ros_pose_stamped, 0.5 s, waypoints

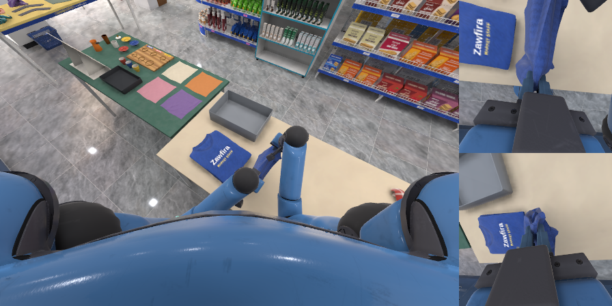R 457 -229 305, 33 -3 -94, -59 -79 -18, 12. L 301 -99 307, 30 -23 -92, -62 -79 -1, 13. Base. Head 0 62. Camera 94 -1 945, 47 0 -88, 0 -100 0
right_pose: {position: {x: 0.4569, y: -0.2289, z: 0.3053}, orientation: {x: -0.932, y: 0.322, z: -0.163, w: 0.041}}
right_gripper: {position: 0.0116}
left_pose: {position: {x: 0.3012, y: -0.0994, z: 0.3074}, orientation: {x: 0.927, y: -0.320, z: 0.185, w: 0.060}}
left_gripper: {position: 0.0130}
base: {forward: 0.0000, left: 0.0000, turn_left: 0.000}
head: {pan: 0.002, tilt: 1.083}

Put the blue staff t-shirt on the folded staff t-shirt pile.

right_pose: {position: {x: 0.4891, y: -0.1854, z: 0.2619}, orientation: {x: -0.938, y: 0.325, z: -0.112, w: 0.053}}
right_gripper: {position: 0.0062}
left_pose: {position: {x: 0.3324, y: -0.0552, z: 0.2620}, orientation: {x: 0.935, y: -0.322, z: 0.146, w: 0.023}}
left_gripper: {position: 0.0076}
base: {forward: 0.0006, left: 0.0013, turn_left: 0.000}
